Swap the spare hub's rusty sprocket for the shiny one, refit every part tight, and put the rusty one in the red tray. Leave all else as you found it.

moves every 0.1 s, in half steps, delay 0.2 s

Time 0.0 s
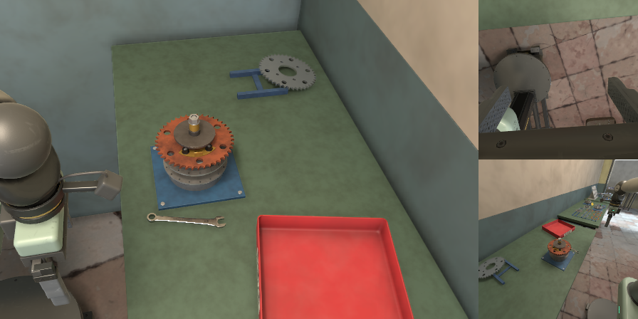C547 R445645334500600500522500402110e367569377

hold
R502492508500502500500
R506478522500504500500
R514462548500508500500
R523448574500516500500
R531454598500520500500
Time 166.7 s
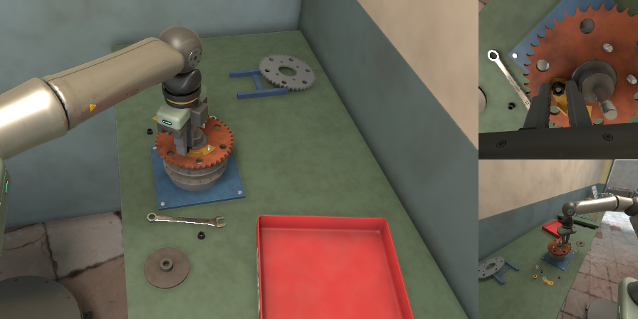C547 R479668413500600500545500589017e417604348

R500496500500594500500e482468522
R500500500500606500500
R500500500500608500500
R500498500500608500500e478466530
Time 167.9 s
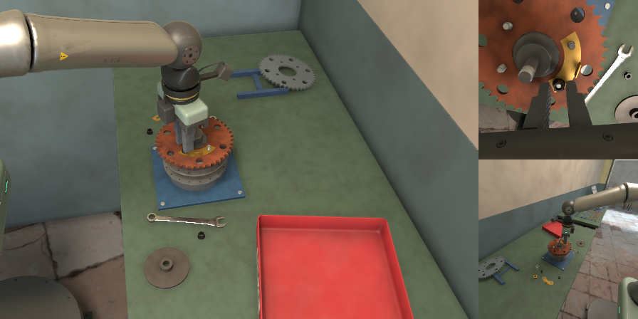C547 R479667413500600500538500408017e405585368

R500500500500608500500e486486528
R500500500500610500500
R500500500500608500500
R500498502500608500500e490490522
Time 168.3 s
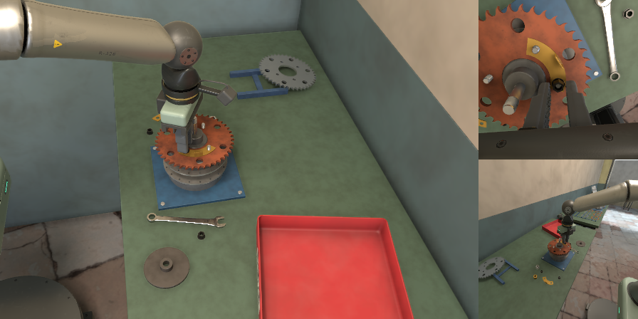C547 R479667413500600500458500409017e402582375

R500500498500608500500
R500500500500608500500
R500500502500608500500
R500500500500608500500e492496518
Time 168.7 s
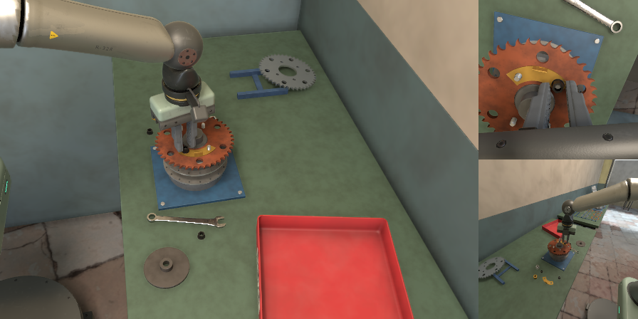C547 R479667413500600500405500469017e400580380

R500500500500608500500
R500500500500610500500
R500500500500604500500
R500508500500578500500
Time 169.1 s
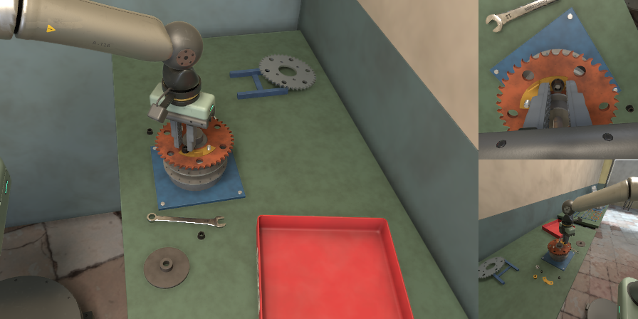C547 R479667413500600500413500549017e399579385

R500516500498550500500
R500514500498524500500
hold
hold
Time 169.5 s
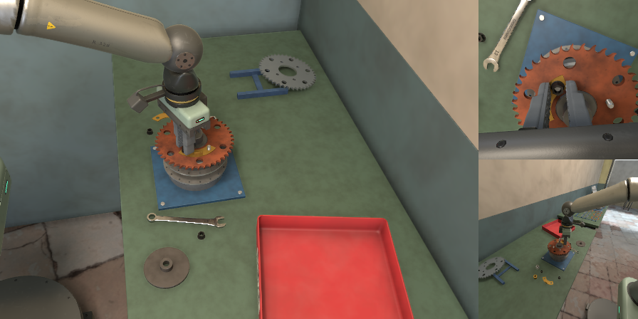C547 R479669413500600500441500581017e399579388

R500500500500500500483
hold
hold
hold
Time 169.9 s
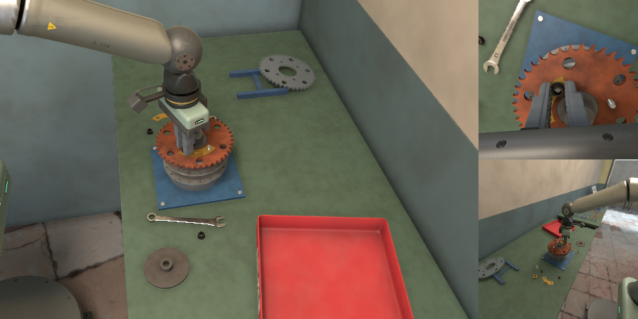C547 R479669413500600500441500581011e399579388

R500500500500496500500
R500500500500482500500e502500490
R500500500500462500500
R500500500500432500500
R500500500500408500500
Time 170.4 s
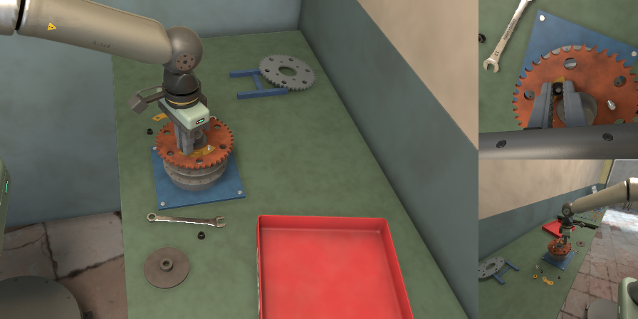C547 R479669413500600500434500575011e399579386

R500500500500398500500e506504476
R500500500500394500500
R500500500500394500500
R500500500500396500500
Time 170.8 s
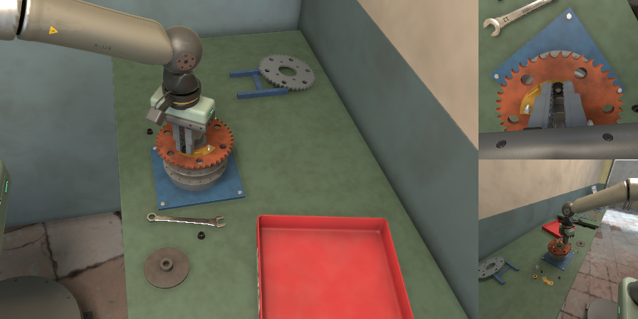C547 R480669413500600500401500515011e400580382

R500500500500396500500e508508474
R498500500500394500500
R498500500500394500500
R498500500500396500500
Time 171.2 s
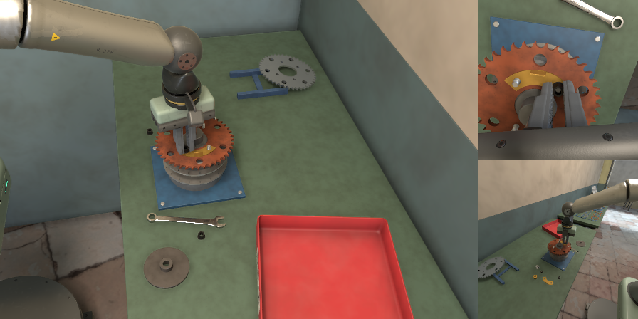C547 R480669413500600500420500440011e402581377

R498500500500396502500e514514468
R498500500500394502500
R498500500500394500500
R498500500500394500500e514520468
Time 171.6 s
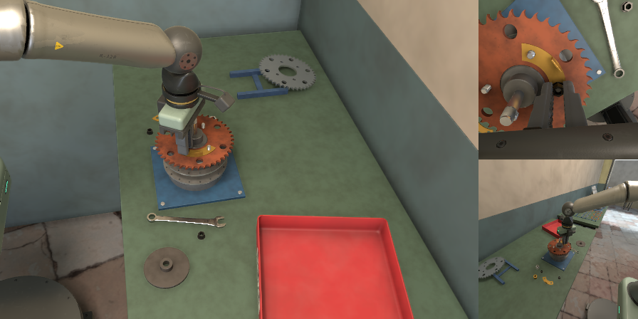C547 R480669413500600500487500401011e404584371

R498500500500394500500
R498500500500396500500
R498500500498396500500e520526464
R498500500498394500500
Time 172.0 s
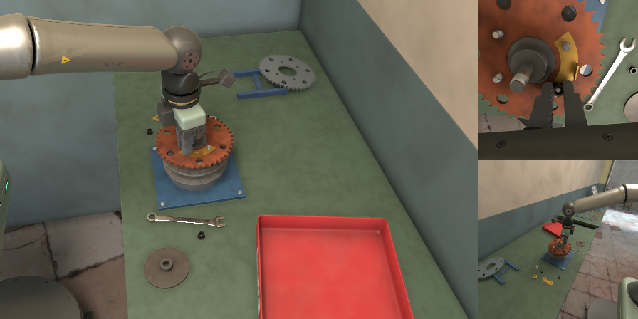C547 R480669413500600500563500422011e407588364

R498500500500394502500
R498500500500396502500
R500500500500396500500e522534466
R500500500500394500500
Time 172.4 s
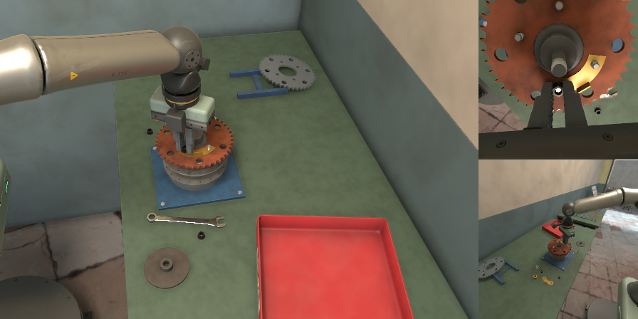C547 R480669413500600500600500491011e411594356

R500502500500394500500
R500500500500396500500e522538472
R500500500500396500500
R500500500500400500500
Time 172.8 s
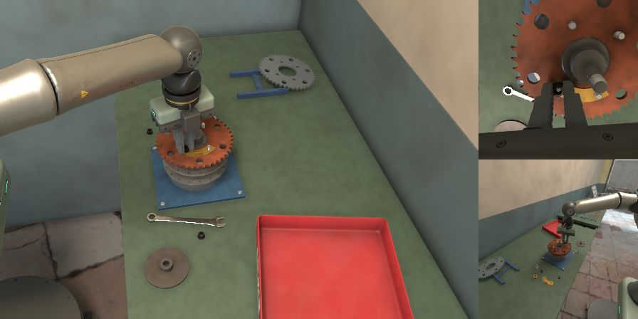C547 R479669413500600500576500565011e416602349

R500500500500422500500e516530484
R500500500500448500500
R500496500500474500500
R500494500500492500500
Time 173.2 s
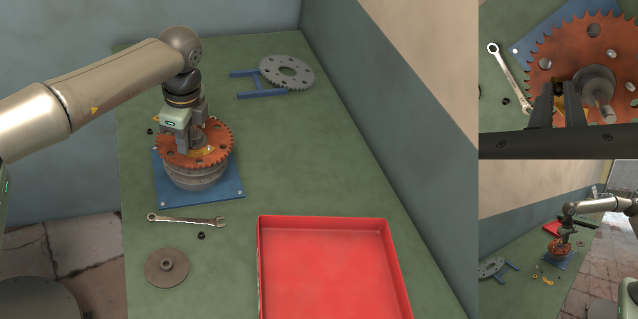C547 R479669413500600500521500598011e419608346

R500496500
hold
hold
hold
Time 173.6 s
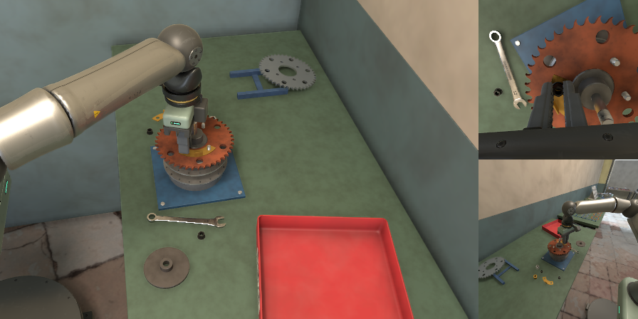C547 R479668413500600500514500599011e419608346

R500488500
R500478498
R500476496500510500500
R500478490500524500500
R498486480500544500500e482482498
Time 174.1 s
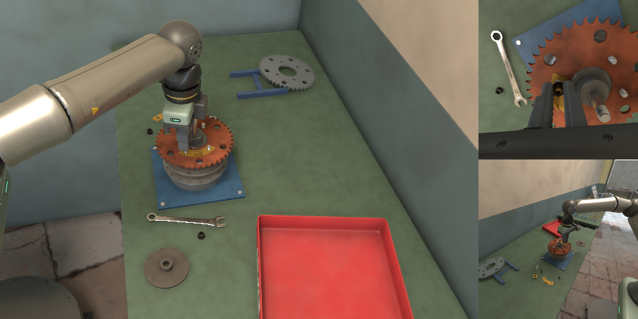C547 R479665413500600500515500599011e418607346

R498496472500562500500e476480494
R498500466500580500500e470472496
R498500460500590500500e464466498
R498500458500594500500e462466502
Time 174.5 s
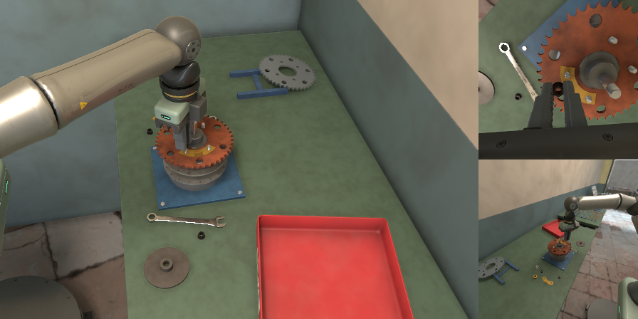C547 R479663408500600500551500586011e412602346

R498500458500596500500e464466506
R498500458500596500500e464466510
R498502458500596502500e466468512
R498510458500596502500e470472514
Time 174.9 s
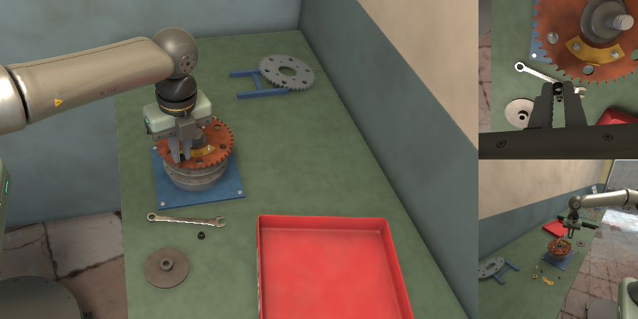C547 R479663399500600500595500531011e404594347

R498522458500598500500e474474512
R496544458500598500500e482482510
R498564458500594500500e492490510
R498576462500586500500e502498508
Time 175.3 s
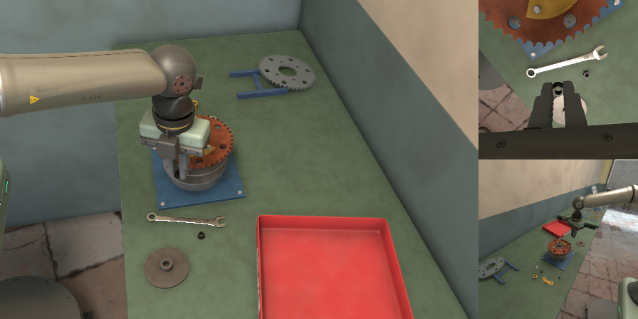C547 R478666390500600500591500458011e399589349

R498578468500578500500e510504504
R498578476500558500500e518510500
R500574482498538500500e522516498
R500562492498518500500
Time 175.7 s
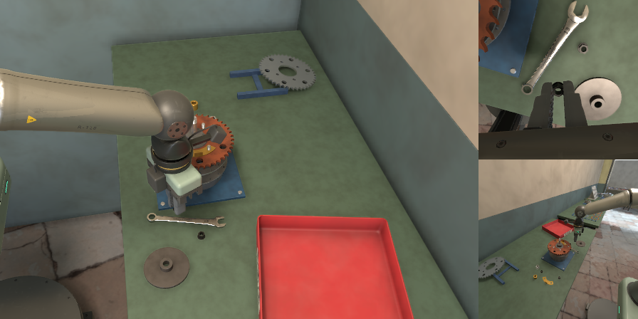C547 R477683382500600500549500413011e401590350

R500546498500506500500
R500526500
R500512500
R500504500
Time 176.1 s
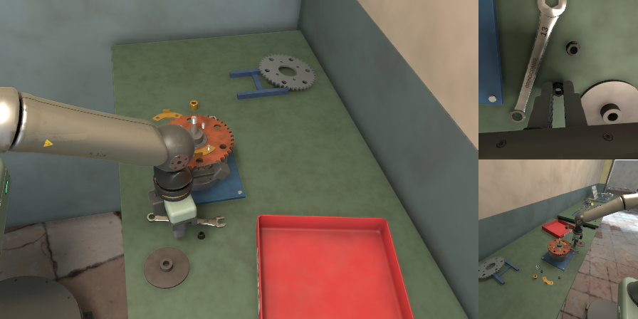C547 R477695380500600500538500408011e405593350

hold
hold
R500502500500500500510
hold
R500500500
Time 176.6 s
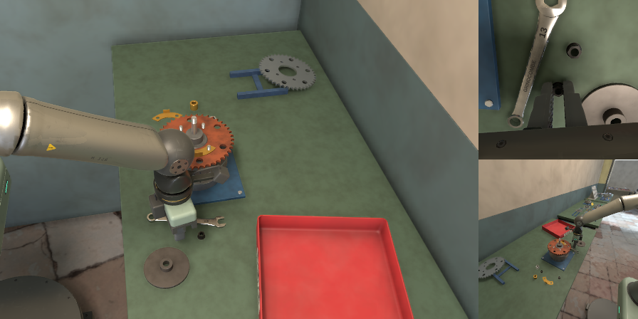C547 R477696380500600500538500408012e405593350

hold
R500494500
R500484500
R500466500
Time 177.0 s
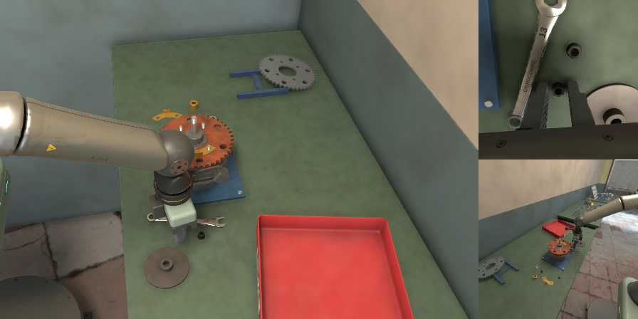C547 R477696380500600500538500408021e405593350

R500446500
R500430504
R502424512500502500500e476478512
R508422524500504500495e484482516
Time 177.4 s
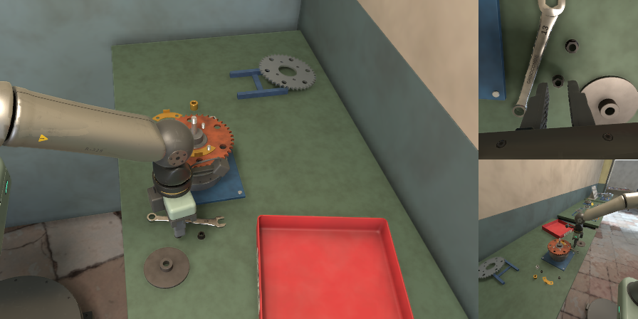C547 R477687380500600500538500408021e400589352

R514422544500508500500e496484528
R519430568500510500500e510490538
R523448582500514500500e526500542
R527466586500516500500
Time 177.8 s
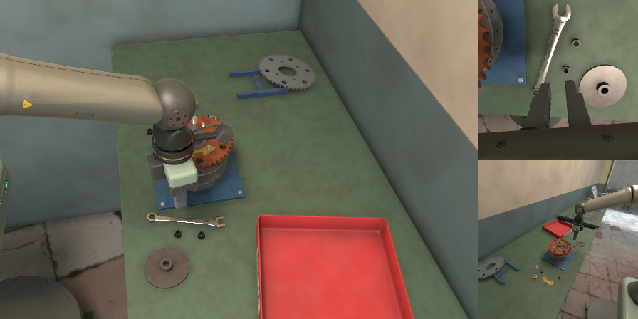C547 R480670388500600500534500406016e399585358

R525484582500514500500
R519498566500510500500
R512510546500508500500
R508518526
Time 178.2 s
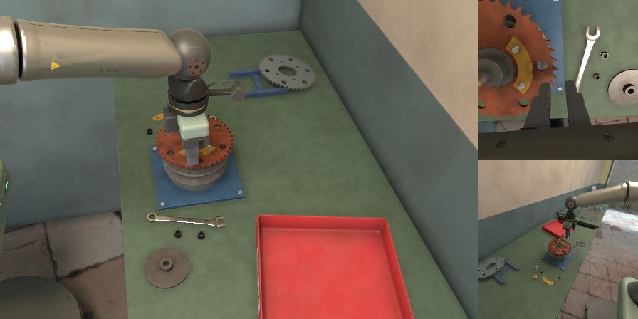C547 R485663406500600500524500403016e406587366

R504528510
R500530502
R500522500
R500510500
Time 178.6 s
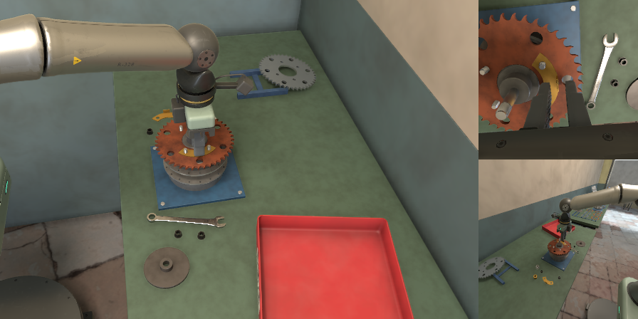C547 R486668411500600500521500402016e410589367

R500504500
hold
R500500498500500500484
hold
